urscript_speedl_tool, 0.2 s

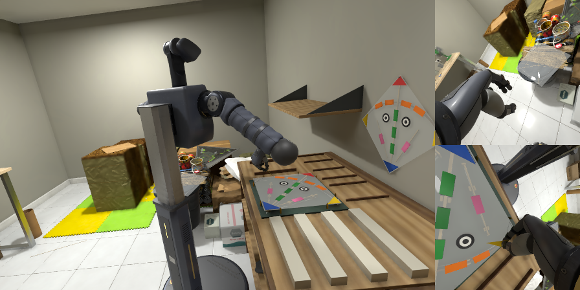R 210 471 1095, 45 81 38, -84 53 -14, 0, tips 15 41 124, 16 52 125, 7 45 63, -10 43 56, -22 42 51. L -284 363 1611, 0 100 0, 76 0 -65, 33, tips 15 -23 125, 24 -71 126, 6 -71 125, -10 -40 66, -21 -39 59. Base. Camera 1427, -3 27 96, 99 11 0

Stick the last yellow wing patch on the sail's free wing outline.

speedl(in_tool([-0.121, 0.078, -0.001, -0.33, -1.10, -1.21]), a=5) # right
rq_move(255) # right
set_thumb([0.000, 0.000, 0.000]) # right
set_index([0.000, 0.000, 0.000]) # right
set_middle([0.000, 0.000, 0.000]) # right
set_ring([0.000, 0.000, 0.000]) # right
set_little([0.000, 0.000, 0.000]) # right
speedl(in_tool([0.000, 0.000, 0.000, 0.00, 0.00, 0.00]), a=5) # left
rq_move(168) # left
set_thumb([0.000, 0.000, 0.000]) # left
set_index([0.000, 0.000, 0.000]) # left
set_middle([0.000, 0.000, 0.000]) # left
set_ring([0.000, 0.000, 0.000]) # left
set_little([0.000, 0.000, 0.000]) # left
set_base([0.000, 0.000, 0.00])
